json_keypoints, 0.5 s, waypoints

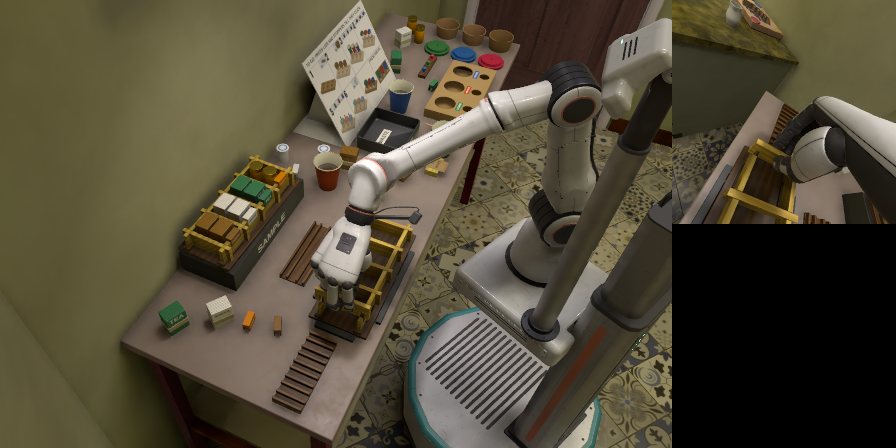R 245 497 100, -3 4 -100, -37 93 4, 4, tips 21 53 177, 34 77 179, 9 79 178, -14 61 79, -31 59 72. Base. Camera -296 1007 1188, 50 -44 -75, -64 -77 1
{"arm": {"points": [248.4, 493.0, 219.9, 249.3, 486.1, 99.5, 240.4, 508.3, 100.6], "thumb": [20.5, 53.1, 176.6], "index": [34.3, 77.4, 178.7], "middle": [8.8, 79.2, 177.8], "ring": [-14.0, 60.5, 79.4], "little": [-31.0, 59.2, 71.9]}, "base": [0.0, 0.0, 0.000]}

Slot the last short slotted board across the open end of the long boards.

{"arm": {"points": [249.1, 493.6, 177.0, 249.3, 488.5, 56.7, 241.9, 507.1, 57.6], "thumb": [24.0, 82.0, 165.4], "index": [30.4, 61.7, 172.6], "middle": [7.9, 66.5, 171.7], "ring": [-14.2, 60.9, 79.0], "little": [-30.4, 58.9, 72.7]}, "base": [0.1, -0.1, 0.000]}
